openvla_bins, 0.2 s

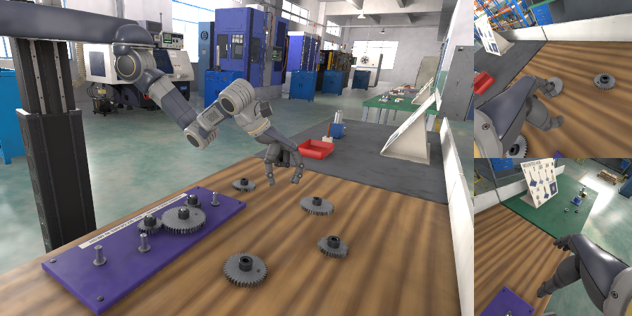R -353 -39 297, 29 91 28, -38 38 -84, 96, tips 15 -12 123, 21 106 124, 4 106 125, -13 107 122, -28 104 102. L 118 54 720, 3 100 9, -94 6 -33, 48, tips 15 -15 124, 24 -78 125, 6 -78 126, -10 -40 66, -21 -39 60. Base. Camera 379, 5 -94 -33

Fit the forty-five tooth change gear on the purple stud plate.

128 128 128 128 128 128 255 128 128 128 128 128 128 128 128 128 128 128 128 128 128 128 163 128 143 128 112 123 126 128 128 128 128 128 128 128 128 128 128 128 128 128 128 128 128 128 128
